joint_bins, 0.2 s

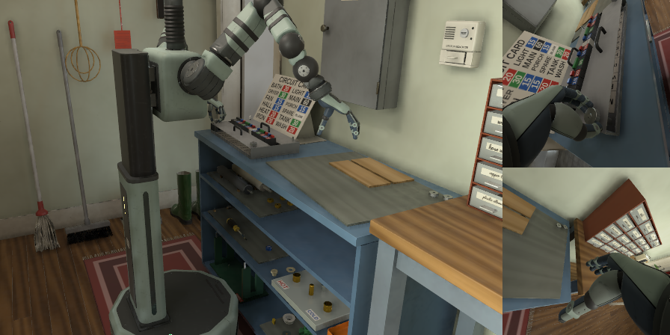R joints 141 5 -78 121 -50 3 -3, 342 -537 248, 0 0 -100, 77 -64 0, 81, tips 13 -10 103, 18 89 104, 3 90 105, -11 90 102. L joints 141 52 -35 97 -32 -28 -88, 388 457 69, -1 -1 -100, -72 69 0, 28, tips 13 -19 104, 20 -60 105, 5 -60 105, -8 -34 54. Torso joints 752. Base. Camera -420 -1484 566, 43 84 -33, 89 -46 1

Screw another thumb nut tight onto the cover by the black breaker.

128 128 128 128 128 128 128 255 128 128 128 128 128 128 128 128 128 128 128 128 149 124 117 167 149 200 178 90 128 128 128 128 128 128 128 128 128 128 128 128 128 128 128 128
